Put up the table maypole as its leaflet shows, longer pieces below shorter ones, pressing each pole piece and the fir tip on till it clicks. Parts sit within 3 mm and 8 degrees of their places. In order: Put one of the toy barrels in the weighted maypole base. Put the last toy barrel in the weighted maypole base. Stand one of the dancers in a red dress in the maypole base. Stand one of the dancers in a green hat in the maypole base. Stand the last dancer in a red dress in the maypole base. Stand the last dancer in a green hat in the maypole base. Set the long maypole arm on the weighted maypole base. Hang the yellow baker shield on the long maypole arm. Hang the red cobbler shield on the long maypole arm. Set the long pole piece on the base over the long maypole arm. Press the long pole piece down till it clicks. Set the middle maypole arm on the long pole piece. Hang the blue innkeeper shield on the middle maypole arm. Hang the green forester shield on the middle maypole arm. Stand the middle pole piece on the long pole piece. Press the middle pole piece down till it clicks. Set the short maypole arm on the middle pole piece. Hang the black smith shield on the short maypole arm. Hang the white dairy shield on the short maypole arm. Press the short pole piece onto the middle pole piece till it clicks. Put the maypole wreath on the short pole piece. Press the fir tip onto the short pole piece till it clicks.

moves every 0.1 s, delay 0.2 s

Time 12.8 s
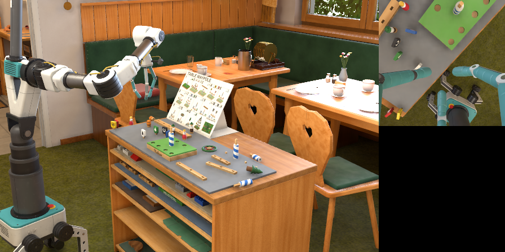C519 R444654812500600500429500429039t500474700i523513699m477513699e414620737

hold
hold
hold
R497496510500502500500
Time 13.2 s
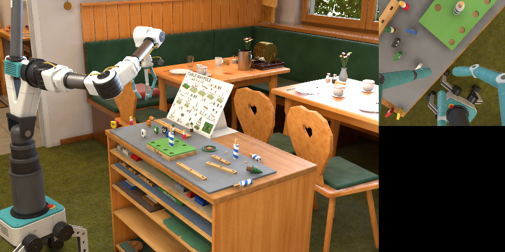C519 R445654811500600500429500429039t500474700i523513699m477513699e414620738

R497497519500504500500
R497505535500507500500
R497516549500509500500
R496527561500512500500e521493535
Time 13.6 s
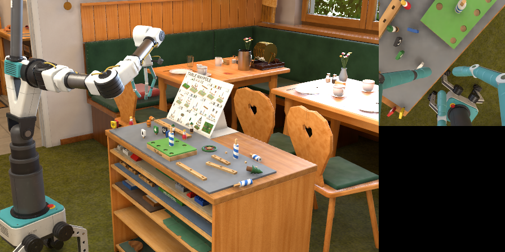C519 R445654815500600500427500431039t500474700i523513699m477513699e417619742

R496534567500513499500e521493540
R496538569500514499500
R496541569500515499500
R496543569501515500500
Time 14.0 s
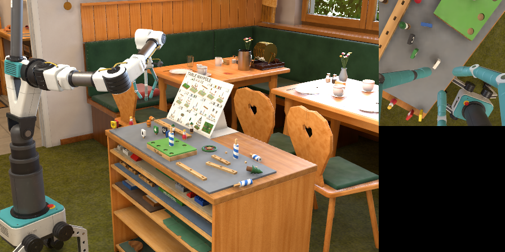C519 R444663835500600499419499441039t500474700i523513699m477513699e424617755

R496545568501515500500
R495547566501514499500
R495549564501514499500
R495549559501513499500
